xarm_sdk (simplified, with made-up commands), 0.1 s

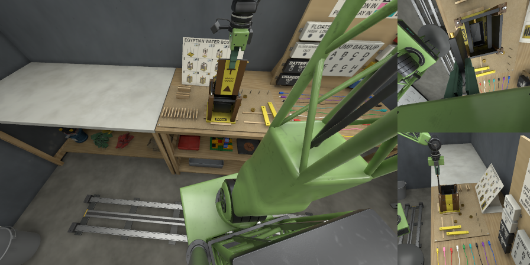R 488 -81 321, 0 0 -100, 95 -33 0, 8. Camera 11 176 599, 57 -15 -81, -25 -97 0
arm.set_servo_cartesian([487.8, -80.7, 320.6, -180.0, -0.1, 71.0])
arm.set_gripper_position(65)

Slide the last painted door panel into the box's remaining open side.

arm.set_servo_cartesian([488.0, -79.7, 316.6, -180.0, -0.1, 70.9])
arm.set_gripper_position(1)
